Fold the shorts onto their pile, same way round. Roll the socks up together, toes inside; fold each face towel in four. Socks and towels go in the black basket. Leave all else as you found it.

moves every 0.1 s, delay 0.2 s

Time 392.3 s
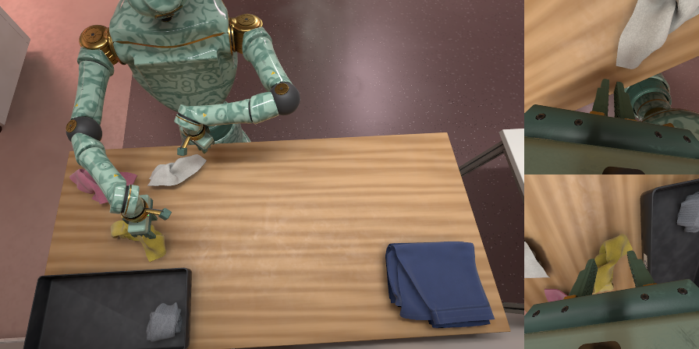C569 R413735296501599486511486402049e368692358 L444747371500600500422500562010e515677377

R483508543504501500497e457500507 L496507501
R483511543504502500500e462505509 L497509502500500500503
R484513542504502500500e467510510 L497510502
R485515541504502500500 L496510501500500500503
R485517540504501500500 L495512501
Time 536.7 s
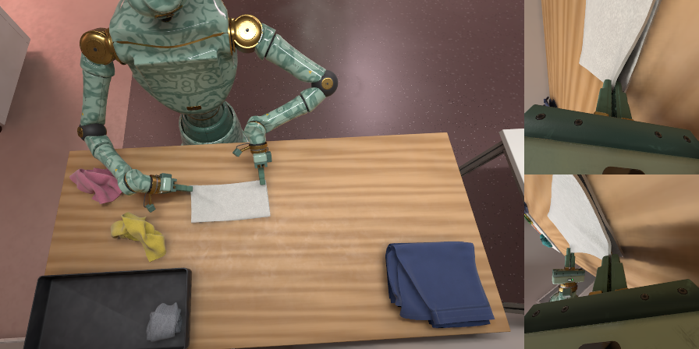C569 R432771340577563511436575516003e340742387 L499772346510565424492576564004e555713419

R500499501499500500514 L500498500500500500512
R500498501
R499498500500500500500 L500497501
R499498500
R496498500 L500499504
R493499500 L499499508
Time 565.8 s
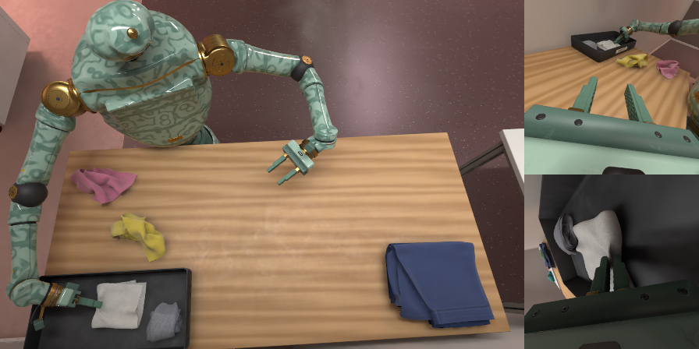C569 R365770236573565479433574496007e319717318 L508728335421521442441500581045e535716438

R499496501
R496497501
R492498501
R488497501
R486496502
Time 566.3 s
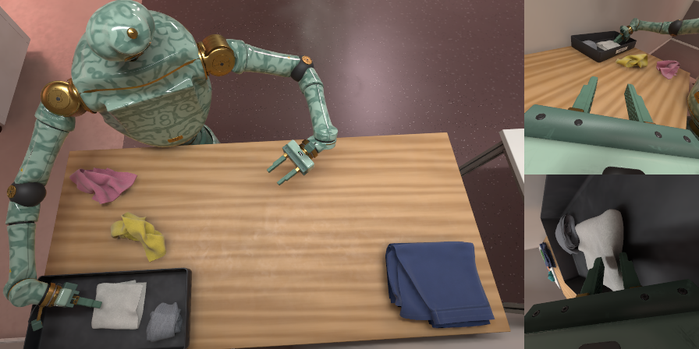C569 R364768237573565479433574496026e318717319 L508728335421521442441500581045e535716438

R485493503
R485491503
R485485503
R487478504
R490471506
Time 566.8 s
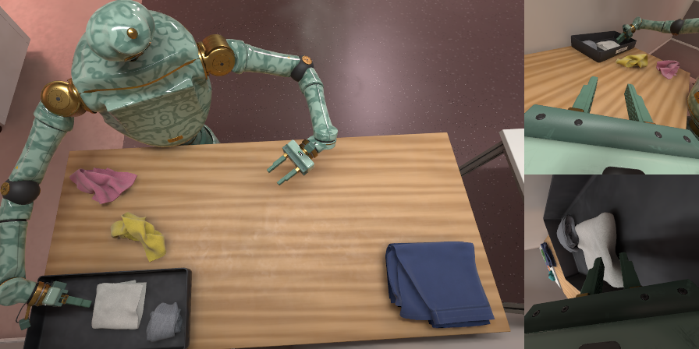C569 R356765237573565479433574496026e314715320 L508728335421521442441500581045e535716438

R494466507
R498463509
R501465509
R501478506
R500492503
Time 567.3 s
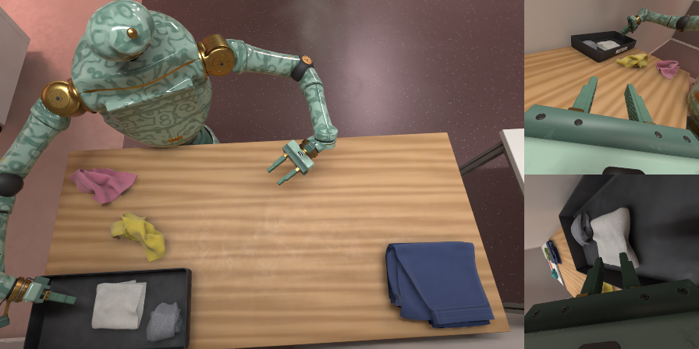C569 R353749241573565479433574496026e304709324 L508728335421521442441500581045e535716438

hold
hold
R503497502498498502500
R507495505497495505503
R511493508496492508500
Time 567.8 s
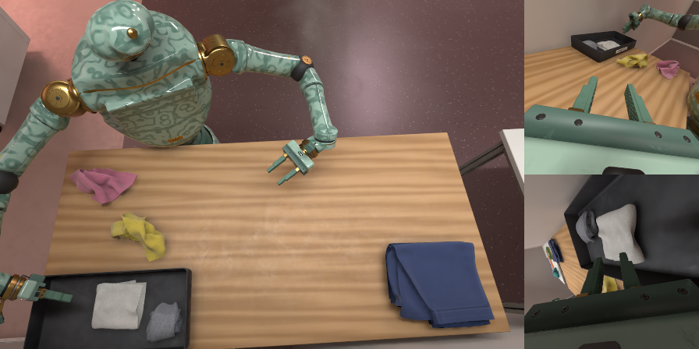C569 R353745242573565479433574496026e302706325 L508728335421521442441500581045e535716438

R514492509495490510500
R515492510495489510500
R515493511495489511500
R515494511494489511500
R515495512494489511503
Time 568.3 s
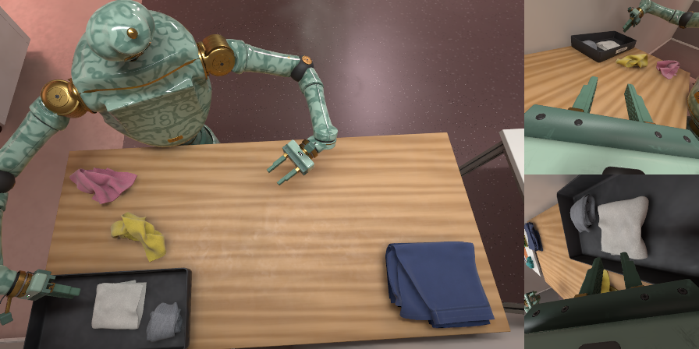C569 R360741246565575484424561478029e302703324 L508728335421521442441500581045e535716438

R515496512495489511500
R515496512495489510500
R516497512495488510500
R516498512495489511500
R516499512495489511500
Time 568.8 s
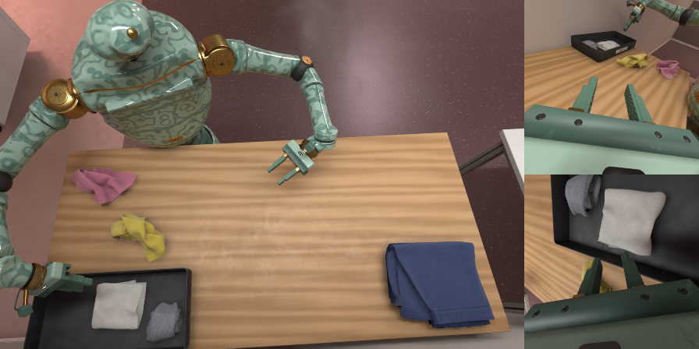C569 R368739252552585488421542456032e304700322 L508728335421521442441500581045e535716438

R515500513495489511503
R515500514497488510500
R516501514498487509500
R517502514499486509500
R516504515500486509500
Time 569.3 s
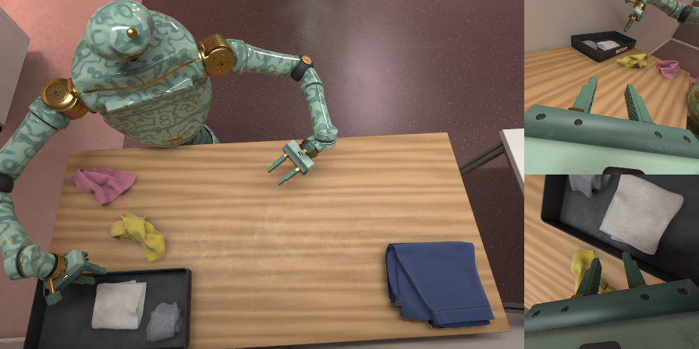C569 R376739259537593490426523437035e307697319 L508728335421521442441500581045e535716438

R516505515500486509500
R517506516500486509503
R517507516500487509500
R516508516500487509500
R516509516500486509500
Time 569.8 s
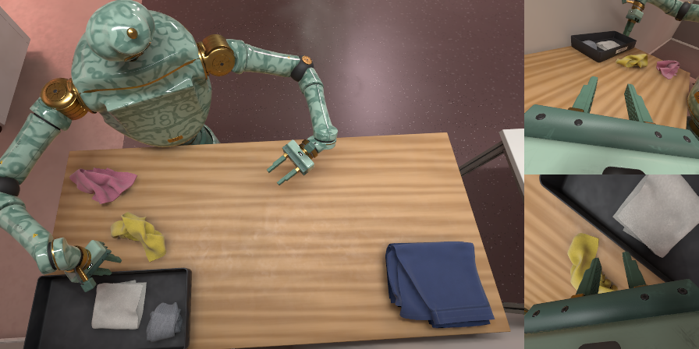C569 R384742266524597497440512421035e315695314 L508728335421521442441500581045e535716438

R517510517500486509500
R517511517500487509500
R516511516500487508500
R512509513500490507500
R508507510500493505500
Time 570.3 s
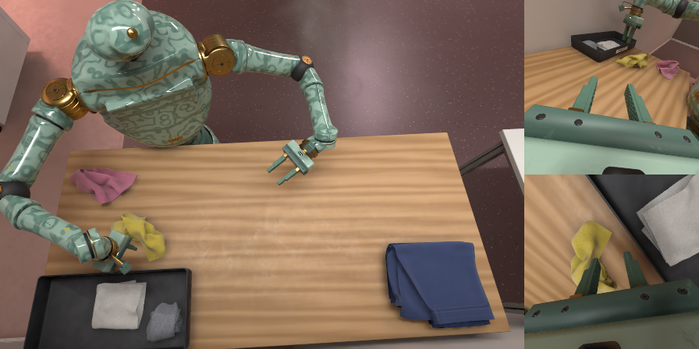C569 R394748276506600500463502407038e325694310 L508728335421521442441500581045e535716438

R504503505500496502500
R502501502
hold
hold
R500504499
R501509498
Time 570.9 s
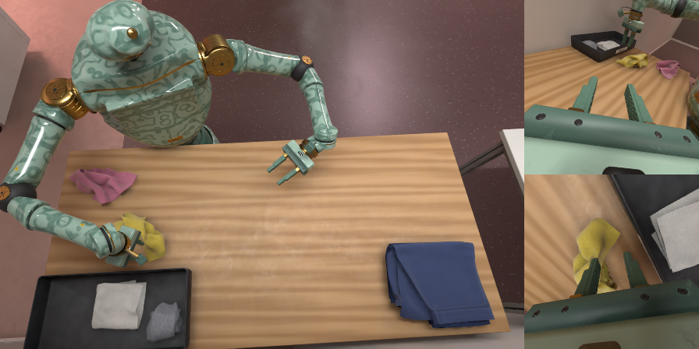C569 R397751279500600500472500404038e331693308 L508728335421521442441500581045e535716438

R503515498501500500500
R503518497
R503519497501500499500
R503520497502500499500
R502520498
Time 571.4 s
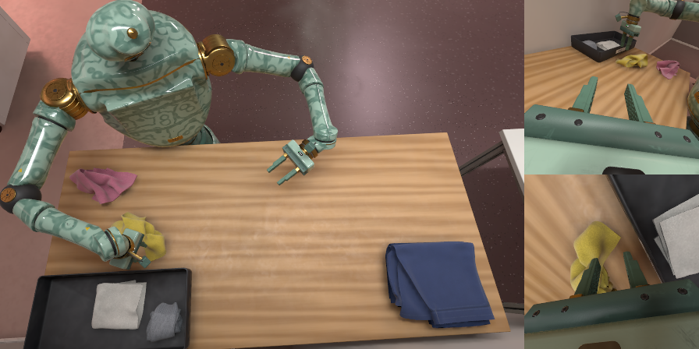C569 R398755278500600502472501404038e332696308 L508728335421521442441500581045e535716438

R501520498501500500500
R501519498501500499500
R501520498501500499500
R500520498
R500519499
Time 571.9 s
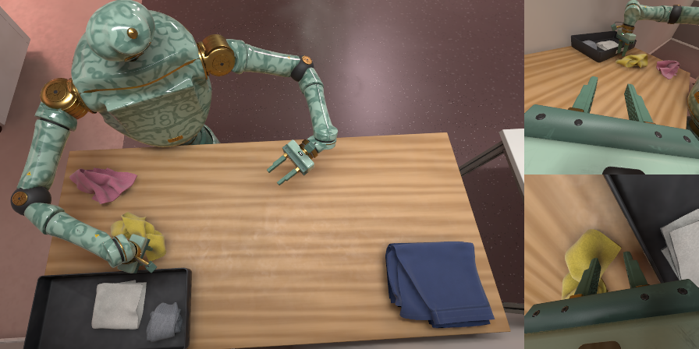C569 R399766277501600504472505404038e335702308 L508728335421521442441500581045e535716438

R500515500
R500510500
R500505500
hold
hold
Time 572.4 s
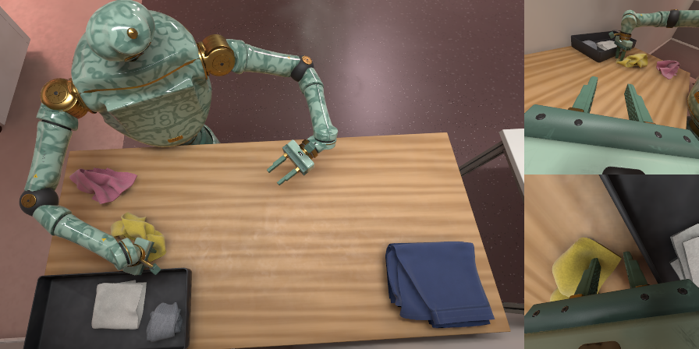C569 R400776276502600505472505404038e337707309 L508728335421521442441500581045e535716438

hold
hold
R499501500500500500494
R499501500500500500490
hold
R499502499501500500497
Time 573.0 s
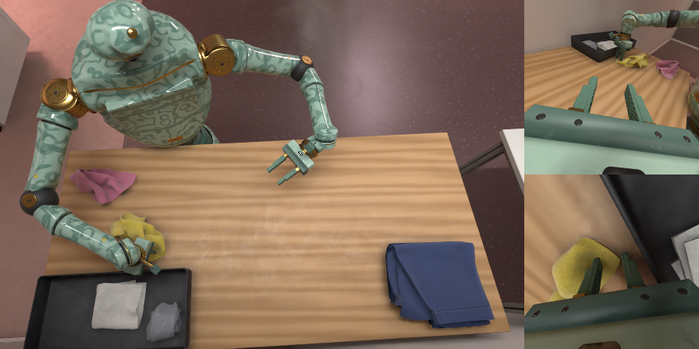C569 R400777276502600505472506404032e337707309 L508728335421521442441500581045e535716438

hold
R499501500501500500495
hold
R499501500500500500496
R499501500501500500500
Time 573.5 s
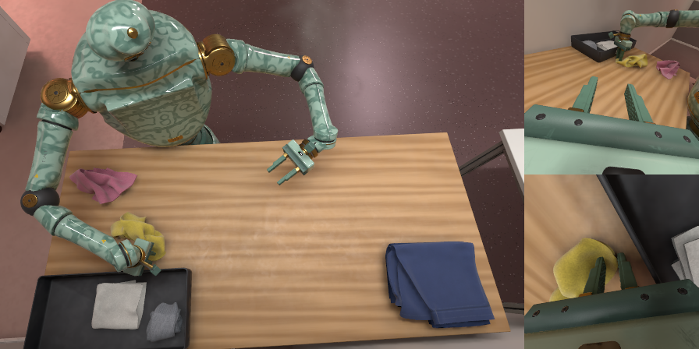C569 R400776276502600507472507404021e338707309 L508728335421521442441500581045e535716438

R499501500501500500496
R499501500501500499500
R499501500502500499497
hold
R499502500501500500500
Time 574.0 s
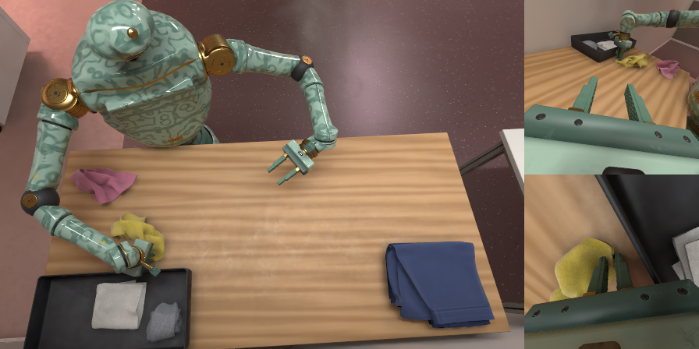C569 R400776276503600509472510404010e338707309 L508728335421521442441500581045e535716438

hold
R499501500500501500497
R499502500500501500497
hold
hold
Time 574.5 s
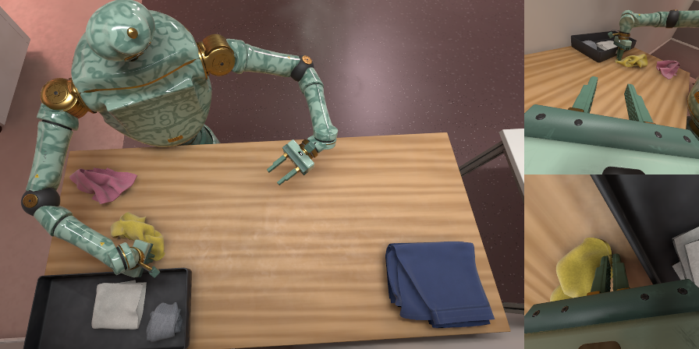C569 R400776276504599511472511405006e338707309 L508728335421521442441500581045e535716438

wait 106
R500494501498499501500 L497500499
R500485502496499502500 L494500498500501500500e497507497
R500475503495498502500 L491501498500502500500e496511495
R501468504494498502500 L490501498500502501500e496511494
R501465505494497501500 L489501497500502501500e496511494
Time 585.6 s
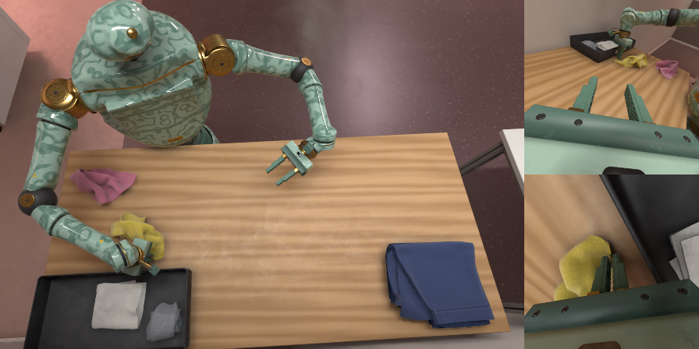C569 R400772276502600507473508404006e337706309 L506728335421521443442500581045e535717437

R502465506496497501500 L489501496499502500500e495511494
R502467507498496501500 L489501496499502500500e495511494
R504466508499496500500 L489501496e495511494
R504466508500495500500 L489502497500502501500e495511494
R504466508500495500500 L489501497500502501503e495510493
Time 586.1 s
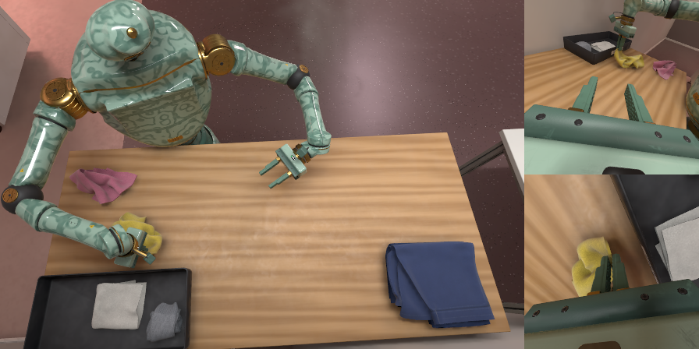C569 R401754279500600499479499402006e334696308 L500729333418520446445500583045e533723434

R505467509499495500500 L489501497500502500500
R506467510499495500500 L489501497500502500500
R506467511500495500500 L489501497
R506467510500496500500 L489501497499502501500
R507466510500496500495e506484500 L489501497
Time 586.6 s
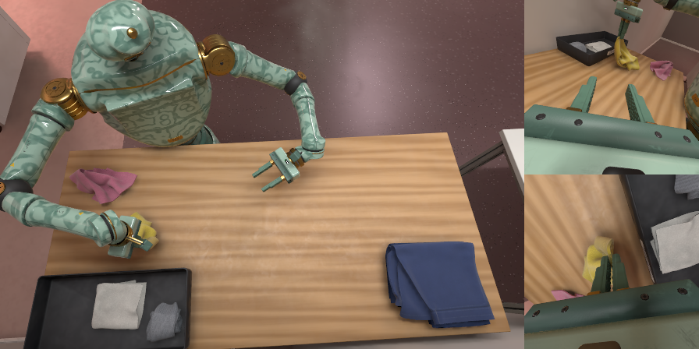C569 R403736284501600498488498401006e334686307 L495730331416519449448500585048e530728431

R508467510499495500500 L489501496500502501500
R508468511499495500500 L489501497
R507468511500495500500 L489501497500502500500
R507467510500494500500 L489501497
R508468510499494500500 L489501496499502501500
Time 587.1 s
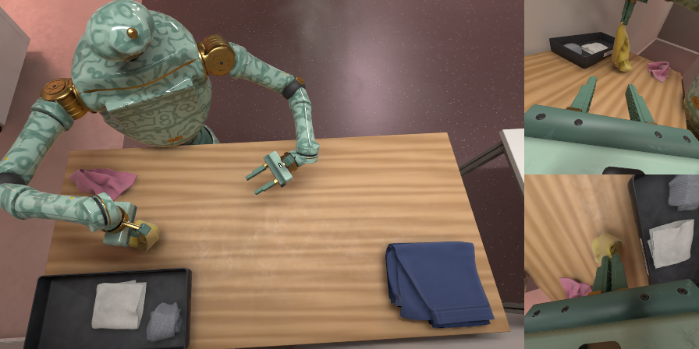C569 R407719289501600497496497400004e336676307 L489731329414518451450500587048e529730427

R509468511499494500500 L489501497499502501500
R509468511499494500500 L489501497500502500500
R509468511500494501500 L489501497500502500500
R510468511500493501500 L489501497
R511469511499493500500 L489502497500502501500
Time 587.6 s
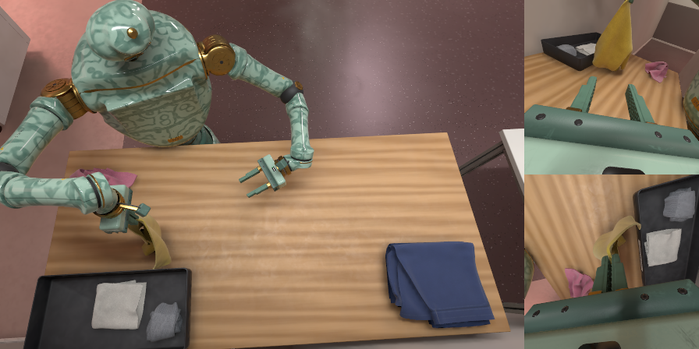C569 R411703294502600495506495400004e341665309 L483731327413517454454500589048e527733424

R511469512499494500500 L489501497500502501500
R511469511499494500500 L489501496500502501500
R511469511499494500500 L489501496499502500500
R512469512499494500500 L489501497499502500500
R513469512499494500500 L488501497500502500503
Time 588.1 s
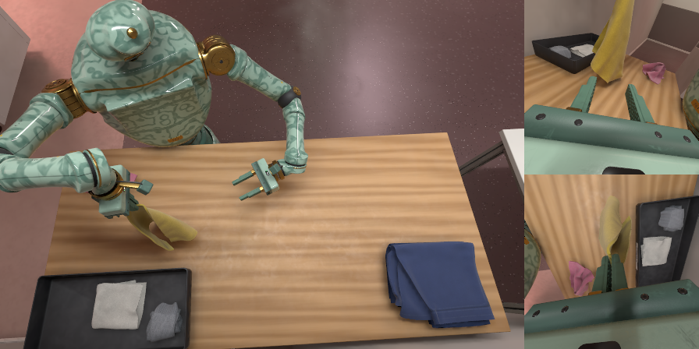C569 R417687300501600495517494402004e348653313 L477732325411515457457499590048e525735420

R513469513500493500500 L489501497
R513470512500494500500 L489501497500501501500
R510476510499495500500 L491501497
R507484507499497500500 L494501498500501500500
R503492504500498500500
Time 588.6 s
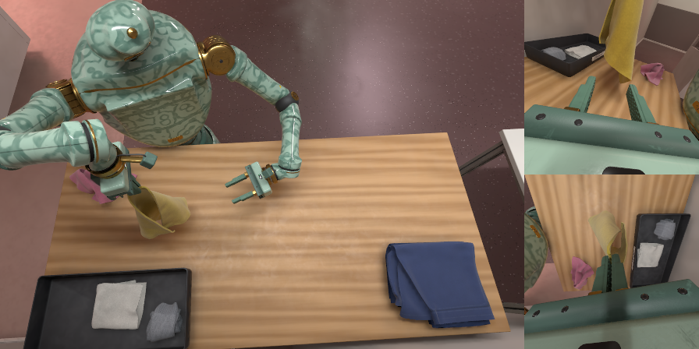C569 R425669306502600494528494404004e356642320 L471733323409514460460500592051e523737416

R501497501
hold
hold
hold
hold
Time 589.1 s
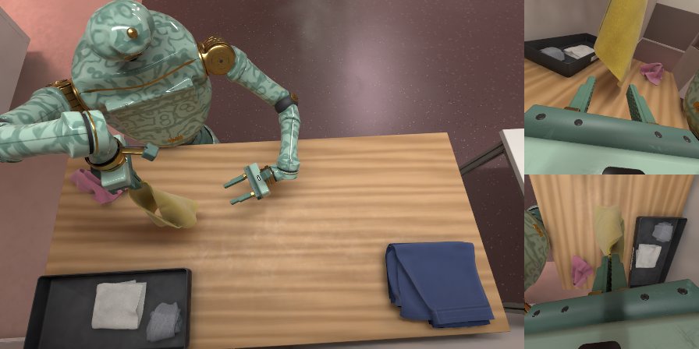C569 R426666308502600494531493405004e359639323 L470733322409514461461500592051e522738415

hold
hold
hold
hold
hold
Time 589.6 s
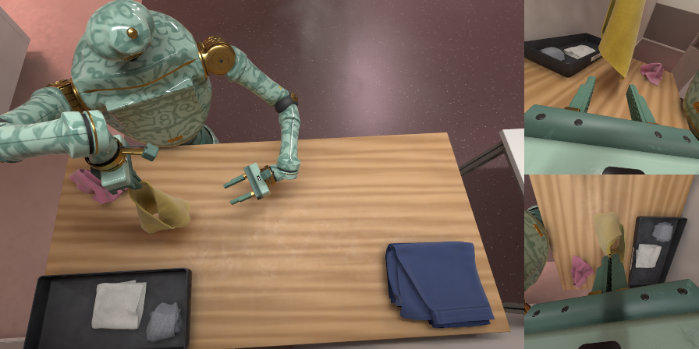C569 R426666308502600494531493405004e359639323 L470733322409514461461500592051e522738415

hold
hold
hold
hold
hold
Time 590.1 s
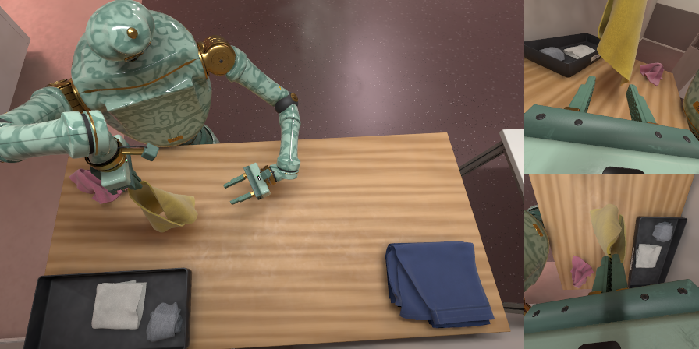C569 R426666308502600494531493405004e359639323 L470733322409514461461500592051e522738415

hold
hold
hold
hold
hold
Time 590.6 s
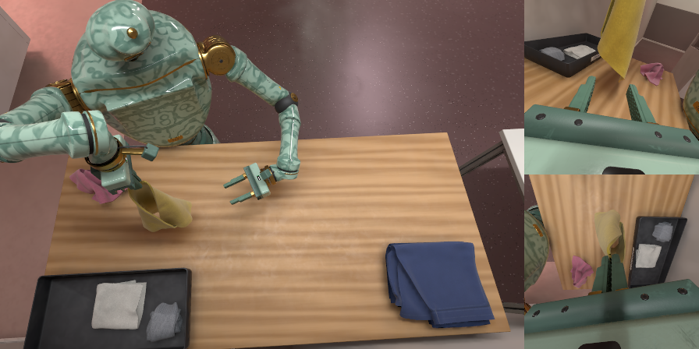C569 R426666308502600494531493405004e359639323 L470733322409514461461500592051e522738415

hold
hold
hold
hold
hold
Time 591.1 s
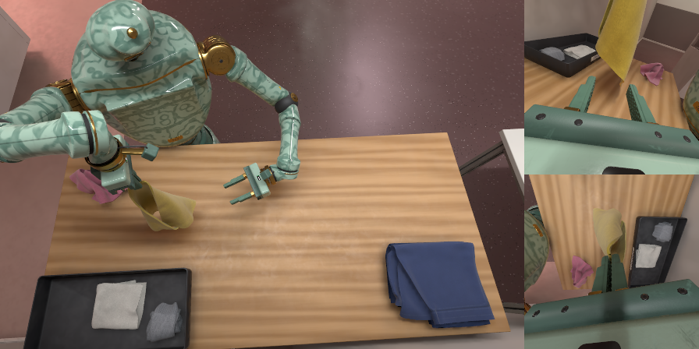C569 R426666308502600494531493405004e359639323 L470733322409514461461500592051e522738415

hold
hold
hold
hold
hold
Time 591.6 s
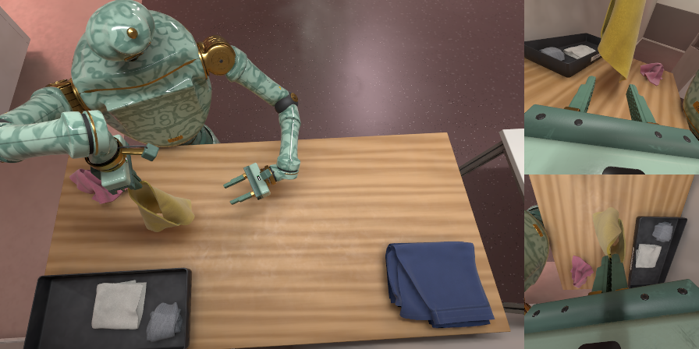C569 R426666308502600494531493405004e359639323 L470733322409514461461500592051e522738415

hold
hold
hold
hold
hold
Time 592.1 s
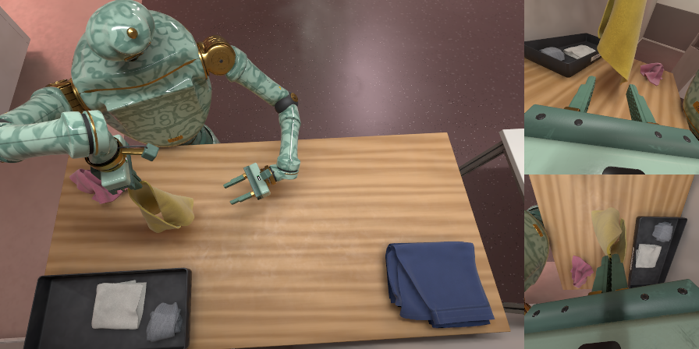C569 R426666308502600494531493405004e359639323 L470733322409514461461500592051e522738415

hold
hold
hold
hold
hold
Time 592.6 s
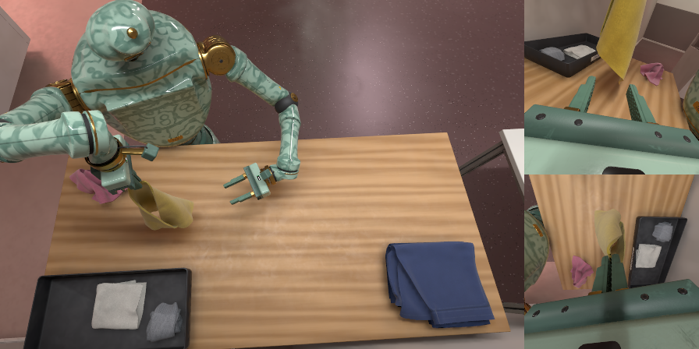C569 R426666308502600494531493405004e359639323 L470733322409514461461500592051e522738415

hold
hold
hold
hold
hold
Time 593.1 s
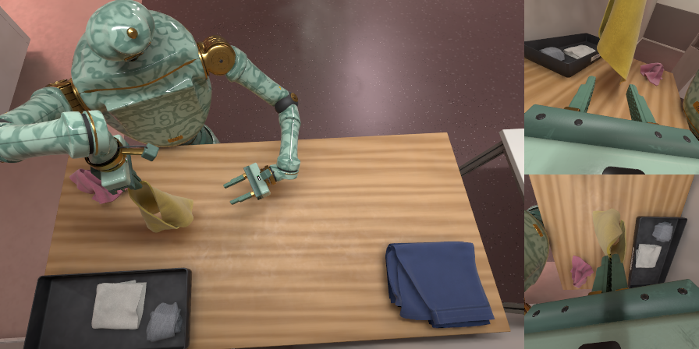C569 R426666308502600494531493405004e359639323 L470733322409514461461500592051e522738415

hold
hold
hold
hold
hold
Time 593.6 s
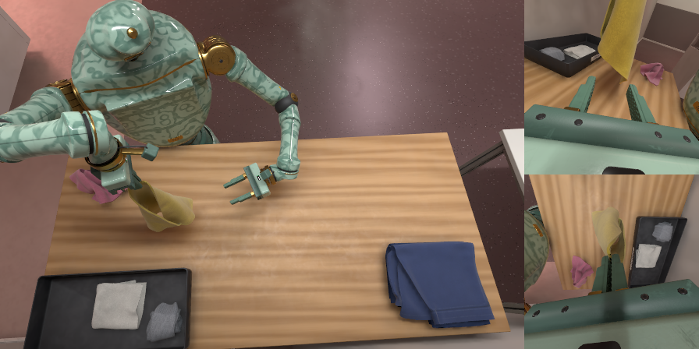C569 R426666308502600494531493405004e359639323 L470733322409514461461500592051e522738415

hold
hold
hold
hold
hold
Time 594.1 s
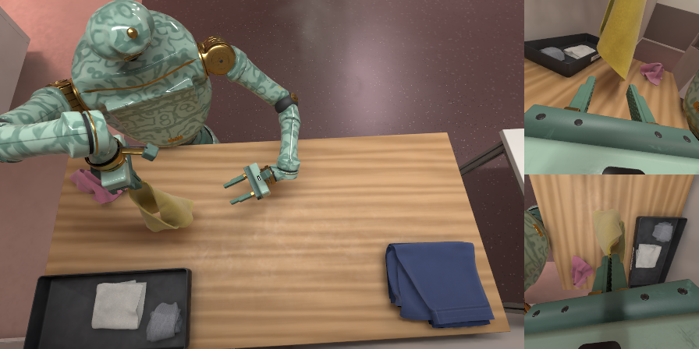C569 R426666308502600494531493405004e359639323 L470733322409514461461500592051e522738415

hold
hold
hold
hold
hold
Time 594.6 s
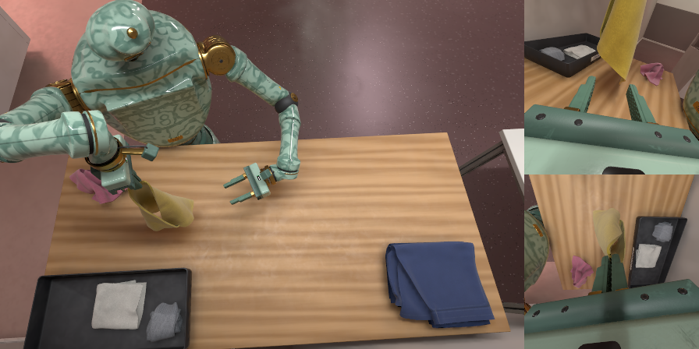C569 R426666308502600494531493405004e359639323 L470733322409514461461500592051e522738415

hold
hold
hold
hold
hold
